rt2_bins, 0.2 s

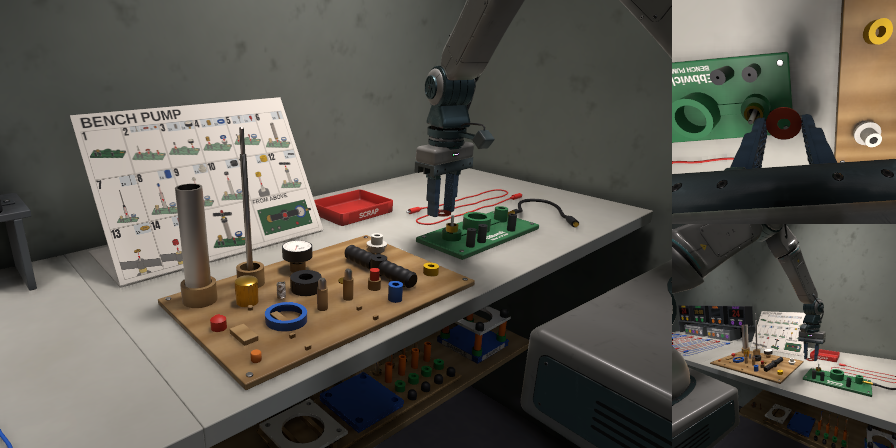R 593 -119 74, 0 0 -100, -6 100 0, 36. Base. Camera -61 591 386, 77 -54 -34, -58 -81 0

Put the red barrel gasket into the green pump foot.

0 131 89 128 128 128 128 182 128 128 128
